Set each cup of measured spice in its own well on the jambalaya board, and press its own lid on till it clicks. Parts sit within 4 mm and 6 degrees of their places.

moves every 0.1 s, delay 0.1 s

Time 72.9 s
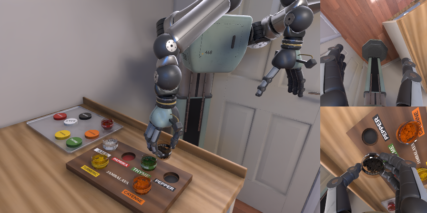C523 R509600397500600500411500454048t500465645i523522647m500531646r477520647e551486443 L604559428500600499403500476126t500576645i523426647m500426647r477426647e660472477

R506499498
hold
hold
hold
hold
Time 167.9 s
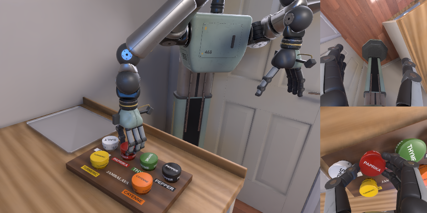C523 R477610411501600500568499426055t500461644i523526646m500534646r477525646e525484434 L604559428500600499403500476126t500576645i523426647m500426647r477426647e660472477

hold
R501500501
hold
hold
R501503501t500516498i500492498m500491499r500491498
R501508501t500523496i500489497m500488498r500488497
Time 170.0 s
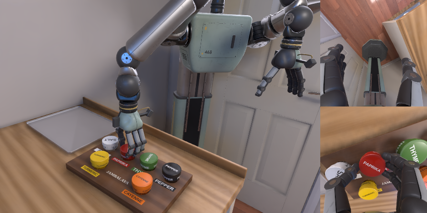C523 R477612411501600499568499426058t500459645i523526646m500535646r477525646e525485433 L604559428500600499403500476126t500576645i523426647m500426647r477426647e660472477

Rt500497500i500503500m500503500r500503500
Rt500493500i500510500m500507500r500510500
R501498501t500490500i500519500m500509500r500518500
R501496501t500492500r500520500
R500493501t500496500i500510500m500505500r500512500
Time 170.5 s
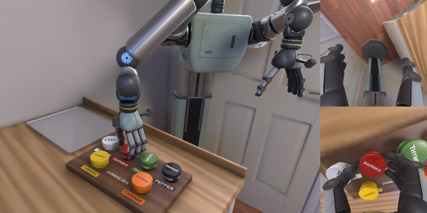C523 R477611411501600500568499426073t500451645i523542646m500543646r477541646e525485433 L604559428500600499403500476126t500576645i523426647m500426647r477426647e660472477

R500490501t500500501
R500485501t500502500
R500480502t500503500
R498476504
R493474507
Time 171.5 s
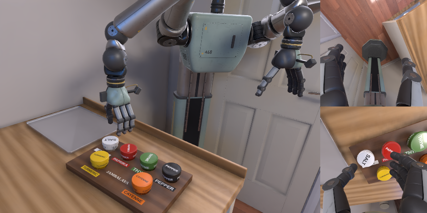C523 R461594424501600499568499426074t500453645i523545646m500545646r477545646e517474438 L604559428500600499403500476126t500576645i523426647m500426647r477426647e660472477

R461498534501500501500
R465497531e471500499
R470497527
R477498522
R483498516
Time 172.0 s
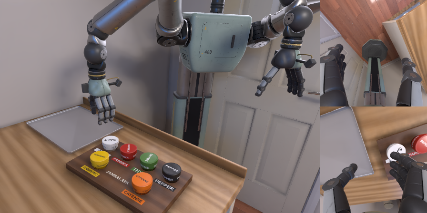C523 R443594440500600500568500426074t500453645i523545646m500545646r477545646e502474438 L604559428500600499403500476126t500576645i523426647m500426647r477426647e660472477

R491498509
hold
hold
hold
hold
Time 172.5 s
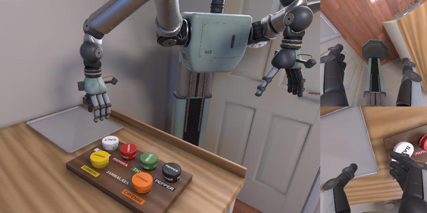C523 R441594442500600500568500426074t500453645i523545646m500545646r477545646e500474438 L604559428500600499403500476126t500576645i523426647m500426647r477426647e660472477

hold
hold
hold
hold
hold
hold
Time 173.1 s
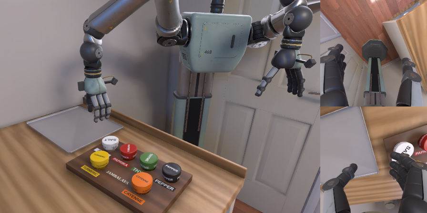C523 R441594442500600500568500426074t500453645i523545646m500545646r477545646e500474438 L604559428500600499403500476126t500576645i523426647m500426647r477426647e660472477

hold
hold
hold
hold
hold
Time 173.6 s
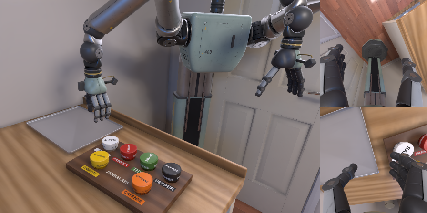C523 R441594442500600500568500426074t500453645i523545646m500545646r477545646e500474438 L604559428500600499403500476126t500576645i523426647m500426647r477426647e660472477

done
